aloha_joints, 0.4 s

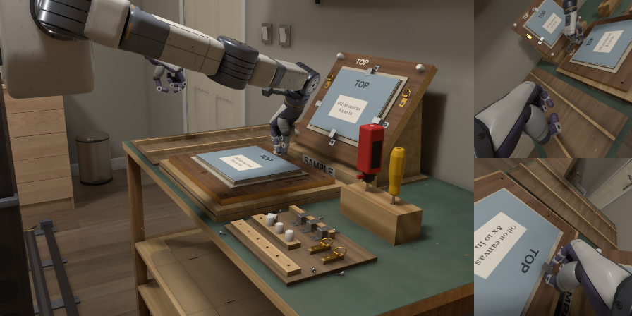R joints 69 5 -79 34 95 -68 -66, 651 -39 81, -4 -20 -98, 2 98 -21, 5, tips 15 33 124, 16 62 126, 7 44 69, -10 41 61, -22 40 55. L joints 9 80 -20 125 67 -51 15, 451 321 203, 0 0 -100, -90 43 0, 5, tips 18 -33 106, 18 -61 108, 6 -43 74, -10 -40 66, -22 -39 60. Torso joints 820. Base. Camera -100 -1201 493, 44 85 -30, 89 -46 0
[0.163, 1.404, -0.351, 2.174, 1.176, -0.886, 0.263, 0.05, 0.018, -0.033, 0.106, 0.018, -0.061, 0.108, 0.006, -0.043, 0.074, -0.010, -0.040, 0.066, -0.022, -0.039, 0.060, 1.213, 0.089, -1.377, 0.593, 1.664, -1.193, -1.154, 0.05, 0.015, 0.033, 0.124, 0.016, 0.062, 0.126, 0.007, 0.044, 0.069, -0.010, 0.041, 0.061, -0.022, 0.040, 0.055, 0.820, 0.000, 0.000, 0.000]

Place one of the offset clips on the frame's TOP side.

[0.163, 1.404, -0.351, 2.175, 1.175, -0.886, 0.264, 0.05, 0.018, -0.032, 0.106, 0.018, -0.061, 0.107, 0.006, -0.044, 0.074, -0.010, -0.040, 0.066, -0.021, -0.040, 0.060, 1.210, 0.062, -1.362, 0.521, 1.683, -1.220, -1.219, 0.00, 0.016, 0.037, 0.123, 0.016, 0.057, 0.125, 0.007, 0.044, 0.069, -0.010, 0.041, 0.061, -0.021, 0.040, 0.055, 0.820, 0.000, 0.000, 0.000]
